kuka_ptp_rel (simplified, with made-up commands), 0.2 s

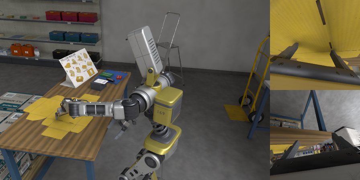R joints 51 9 -99 126 13 -75 57, 235 144 846, 34 62 -70, -88 48 0, 110. L joints 83 26 -110 58 85 -34 20, 670 176 819, 53 -18 -83, 33 94 0, 110. Torso joints 387. Base. Camera -434 944 1723, 47 -74 -48, -84 -54 3

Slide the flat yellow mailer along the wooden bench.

R: PTP_REL {A1 -0.15, A2 0.19, A3 -0.19, A4 -0.19, A5 -0.26, A6 0.38, A7 0.01}
L: PTP_REL {A1 1.99, A2 4.78, A3 -1.99, A4 7.54, A5 -1.35, A6 -2.61, A7 3.73}
SET_torso({t1 2.0})
